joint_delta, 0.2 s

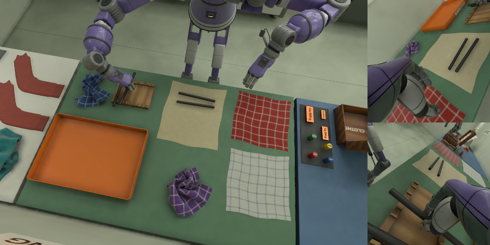R joints 79 62 -51 75 109 -85 -86, 485 -348 59, 0 0 -100, 0 100 0, 9, tips 16 31 124, 21 55 125, 4 54 125, -13 52 122. L joints 99 89 -71 140 74 -56 26, 392 234 163, 0 1 -100, -86 50 0, 45, tips 15 -17 124, 21 -77 126, 4 -77 125, -12 -78 122. Torso joints 399. Base. Camera 992 16 971, -37 -5 -93, -18 98 2

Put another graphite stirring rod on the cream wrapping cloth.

R488523508558503538568491t500515495i500492498m500497499r501497499 L500500500500500500500499t500500500i500501500m500501500r500500500 B500500500
